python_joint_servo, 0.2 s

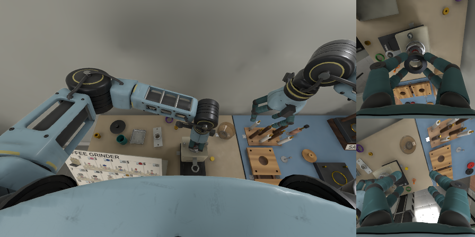R joints 66 87 -63 137 -88 94 -21, 333 -301 1125, 0 0 -100, -34 -94 0, 53, tips 19 -35 131, 19 35 131, -19 35 131, -19 -35 131. L joints 76 2 -102 101 -106 81 87, 302 -82 982, 0 0 -100, 97 -26 0, 29, tips 19 23 131, 19 -23 131, -19 -24 131, -19 24 131. Torso joints 843. Base. Head 0 62. Camera 118 -3 1524, 47 0 -88, 0 -100 0
right.servo_j([1.160, 1.524, -1.093, 2.384, -1.539, 1.632, -0.369])
right.gripper.move(0.053)
right.move_thumb(0.019, -0.035, 0.131)
right.move_index(0.019, 0.035, 0.131)
right.move_middle(-0.019, 0.035, 0.131)
right.move_ring(-0.019, -0.035, 0.131)
left.servo_j([1.327, 0.032, -1.780, 1.765, -1.856, 1.410, 1.517])
left.gripper.move(0.029)
left.move_thumb(0.019, 0.023, 0.131)
left.move_index(0.019, -0.023, 0.131)
left.move_middle(-0.019, -0.024, 0.131)
left.move_ring(-0.019, 0.024, 0.131)
torso.move(0.843)
base.move(0.000, 0.000, 0.000)
head.move(-0.001, 1.080)

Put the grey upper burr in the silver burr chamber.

right.move_ring(-0.019, -0.034, 0.131)
left.servo_j([1.325, 0.033, -1.783, 1.764, -1.858, 1.409, 1.516])
left.gripper.move(0.014)
left.move_thumb(0.019, 0.019, 0.130)
left.move_index(0.019, -0.017, 0.129)
left.move_middle(-0.019, -0.015, 0.128)
left.move_ring(-0.019, 0.015, 0.129)
head.move(-0.003, 1.080)
